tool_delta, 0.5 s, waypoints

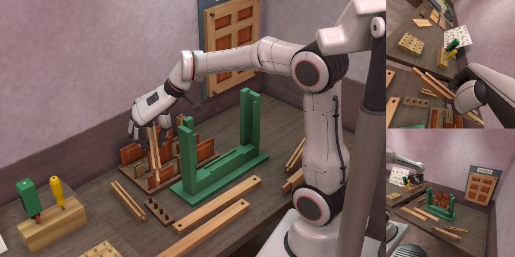R -170 839 1201, -5 98 20, -97 1 -26, 17, tips 23 47 178, 30 87 177, 5 85 175, -14 57 94, -30 56 84. Base. Camera 1133, -3 55 83, 100 5 0

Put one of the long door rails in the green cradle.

R496392440504494534486t503533488i499483494m501486493r500500500l501500500
